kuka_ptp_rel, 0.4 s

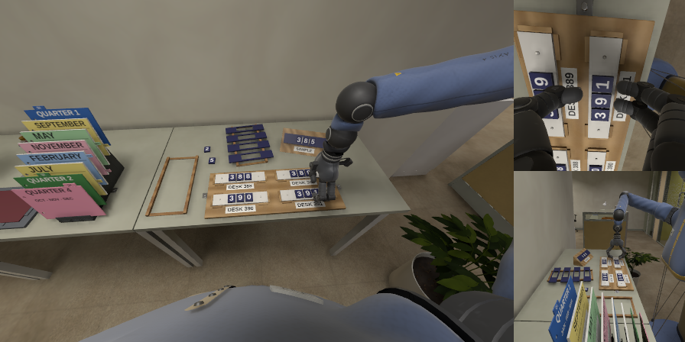R joints 113 48 -119 138 -71 2 -8, 517 -231 44, 0 1 -100, -100 -8 0, 47, tips 0 -36 159, 15 34 161, -15 33 161. Torso joints 574. Base. Head 1 50. Camera 132 -6 606, 65 1 -76, 1 -100 0

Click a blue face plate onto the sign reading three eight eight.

PTP_REL {A1 0.59, A2 -7.09, A3 2.10, A4 -7.93, A5 0.65, A6 4.74, A7 -1.43}
GRIP(47.5)
SET_thumb({thumb_x 0.0, thumb_y 1.1, thumb_z -0.4})
SET_index({index_x 0.0, index_y -0.2, index_z -0.9})
SET_base({forward 0.0, left 0.0, turn_left 0.05})
